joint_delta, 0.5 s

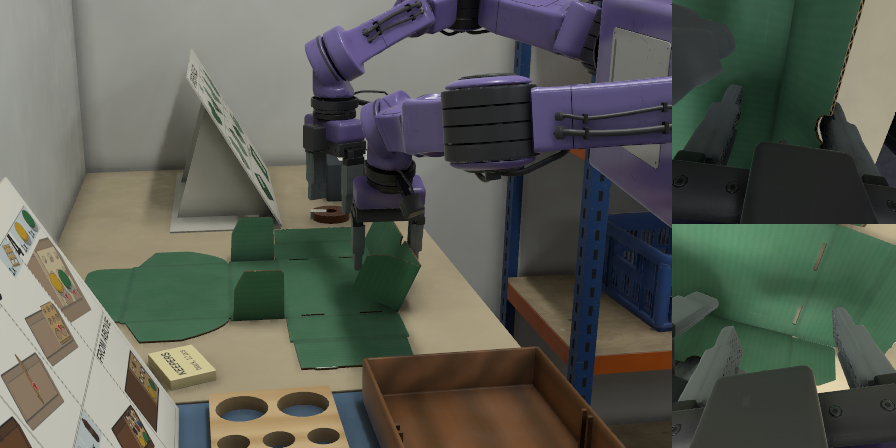R joints 108 49 66 105 -54 -92 47, 499 -206 109, 1 1 -100, 53 -85 0, 80. L joints 87 5 79 89 -70 -79 20, 427 -124 41, 1 -21 -98, -100 -7 0, 70. Torso joints 736. Base. Camera 546 1137 484, -4 -95 -30, -100 4 0

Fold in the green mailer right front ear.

R512746513710471410138500 L465478482497441555506472 T501 B500500500
